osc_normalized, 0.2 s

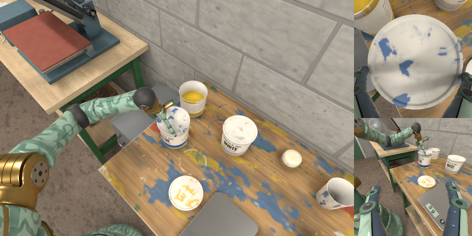R 382 -82 1125, -19 95 -25, 97 22 7, 83, tips 0 -50 96, 0 49 97. L 371 427 1007, 39 13 -91, 28 -96 -2, 83, tips 0 65 86, 0 -60 90. Camera 401 -22 1684, -1 56 -83, 100 -2 -2

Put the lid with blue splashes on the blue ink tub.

[0.000, 0.000, 0.000, 0.000, 0.000, 0.000, -1.00, 0.000, 0.000, 0.000, 0.000, 0.000, 0.000, -0.007, -0.003, -0.034, 0.000, 0.000, 0.000, -1.00, 0.000, 0.000, 0.000, 0.000, 0.000, 0.000]
